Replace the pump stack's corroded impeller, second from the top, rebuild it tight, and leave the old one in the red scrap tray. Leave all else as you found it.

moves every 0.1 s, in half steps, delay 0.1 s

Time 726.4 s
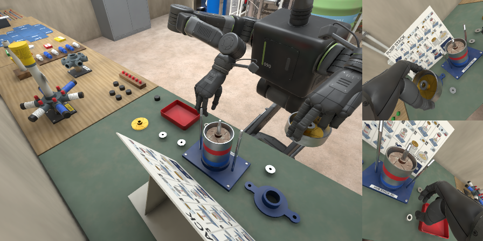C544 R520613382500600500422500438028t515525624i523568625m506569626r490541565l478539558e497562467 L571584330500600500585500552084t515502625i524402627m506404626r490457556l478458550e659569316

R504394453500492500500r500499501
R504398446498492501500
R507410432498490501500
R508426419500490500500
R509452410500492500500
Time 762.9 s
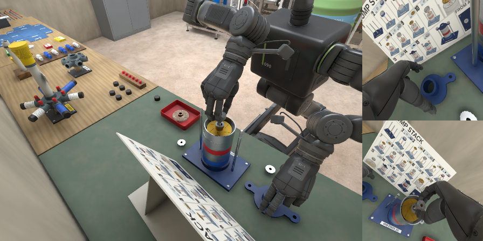C544 R523590349500600500431500428021t516529624i524564625m507565626r490542556l478542551e513550442 L558631311500600500570500572096t515512623i524395624m506393625r490459566l479460559e654578314

hold
R502504504
R502510504
R500516504
R499514503
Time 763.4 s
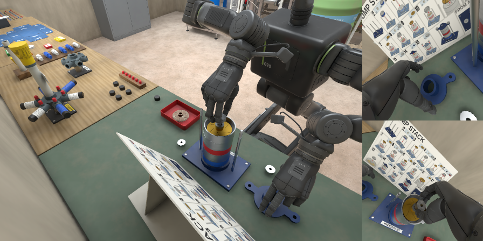C544 R523592349500600500431500428021t516528624i524564625m506564626r490543556l478542551e513550442 L558631311500600500570500572096t515512623i524395624m506393625r490459566l479460559e654578314

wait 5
R500498504
hold
hold
Rt500511497i499495499m500493497
R500496504t499500500i500499500m500499500
Rt500499500i500501500m500501500
Rt500499500i500502500m500502500
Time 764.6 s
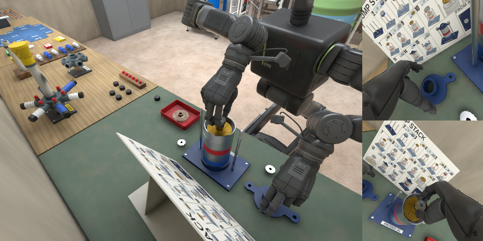C544 R523594349500600499431500428023t516527625i524564626m507565626r490543556l478542551e512551442 L558631311500600500570500572096t515512623i524395624m506393625r490459566l479460559e654577314

Rt500499500i500502500m500502500
R500498506t500498500i500502500m500502500
R507498512t500494500i500507500m500506500r500498503l500498502
R513500521t499495500r500497504l501498503
R498500533i499505500r500498507l501498506
R478500537t500500499i499502499m500500499
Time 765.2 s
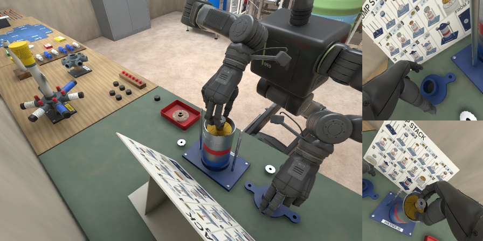C544 R524594350500600499431499428036t516522625i524573626m507573626r490541559l478540553e512551443 L558631311500600500570500572096t515512623i524395624m506393625r490459566l479460559e654577314

R461500511i498497499r500500504
R463498474i499495499r500500502l500500502
R500498442i500497500r500500502l500500502
R543498437r500500502
R569498472
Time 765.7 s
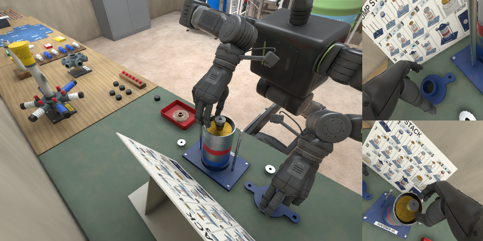C544 R518595349500600500431500428037t515521624i523573625m507572625r490540565l478539559e511553443 L558631311500600500570500572096t515512623i524395624m506393625r490459566l479460559e654578314

R560496514
R505498559t503504500
R451496572t500501500
R429498538
R448500489m499495500
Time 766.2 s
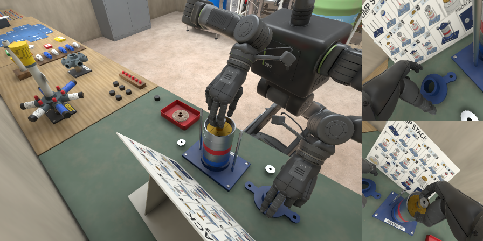C544 R524594351499600499431499428040t516522624i525576626m507576626r490540566l478539559e511551445 L559632311500600500569500572096t515512623i524395624m506393625r490459566l479460559e654577314

R500498446i500497500m500499500
R545498436i500499500 L504498498
R569498472
R558498515t508507500
R503498559t503504500
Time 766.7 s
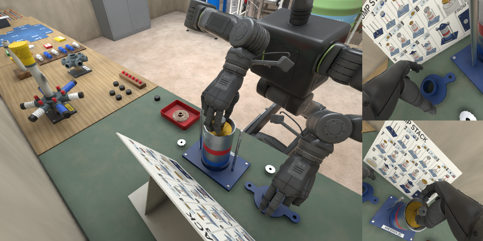C544 R525595344500600500431500428039t513518624i524572625m507572625r490540566l478539559e515552438 L558631311500600500570500572096t515512623i524395624m506393625r490459566l479460559e654578314

R450496574t501501500
R429498538
R448500489m499495499
R501498444m499499500
R545498436
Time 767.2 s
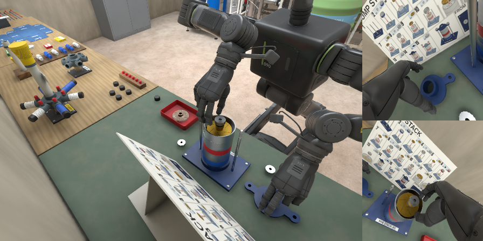C544 R518595352500600499431499428036t516522624i524573625m507572625r490540566l478539559e509552446 L558631312500600499570500572096t515512623i524395624m506393625r490459566l479460559e654577313

R569498472
R558496515
R503496559
R450496572
R429500538m500496499
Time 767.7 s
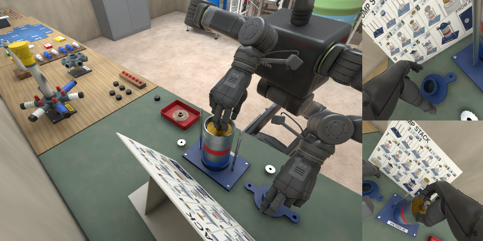C544 R528595348500600499431499427038t515521624i524572625m507576626r490540566l478539559e513551441 L559631311500600500569500572096t515512623i524395624m506393625r490459566l479460559e654577314

R450500488m500496499
R501498445
R546498438
R567498473
R558498515
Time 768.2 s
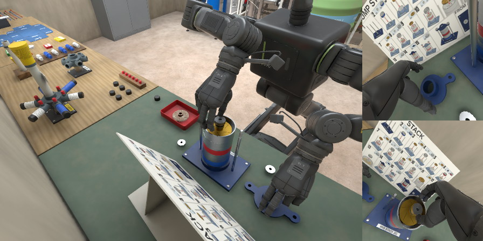C544 R521595346500600500431500428042t509515624i524572625m506572625r490540566l478539559e513553440 L558631311500600500570500572096t515512623i524395624m506393625r490459566l479460559e654578314

R503498559
R451496572
R429498538
R450500488
R500498446
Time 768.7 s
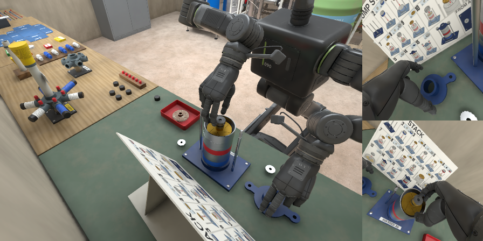C544 R520595353500600499431499428037t515521624i524574625m506573625r490540566l478539559e509552447 L558631311500600500569500572096t515512623i524395624m506393625r490459566l479460559e654577313

R545498436
R569498472
R558498515
R501498560t502504500
R450496572t500501500
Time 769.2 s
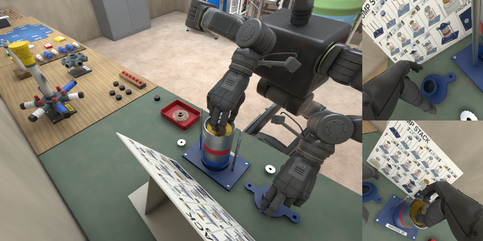C544 R528595345500600500431500428037t515520624i524572625m506572625r490540566l478539559e515552438 L559631311500600500570500572096t515512623i524395624m506393625r490459566l479460559e654578314

R429498538
R450500488
R501498445
R545498436
R569498472
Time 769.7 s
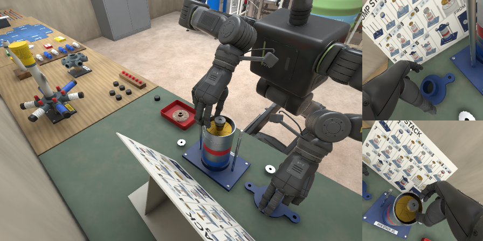C544 R518595349500600500431500428036t515521624i524572625m506572625r490540566l478539559e511553443 L558631311500600499570500572096t515512623i524395624m506393625r490459566l479460559e654577314

R559498513t508507500
R520498544t503504500
R483496548t501501500
R475498534m500499500
Rm499493499
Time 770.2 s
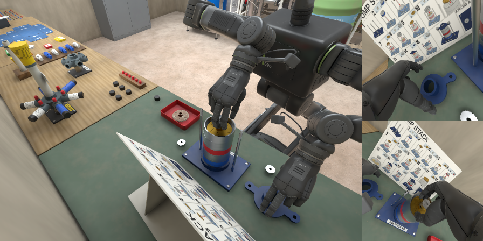C544 R527595349500600499431499428039t516522624i524572625m507578626r490540566l478539559e513551442 L558631311500600500569500572096t515512623i524395624m506393625r490459566l479460559e654577314

Rm499493499
Ri499496500m499493498
Ri499495500
R493498516i499494500m500492498
R478498531
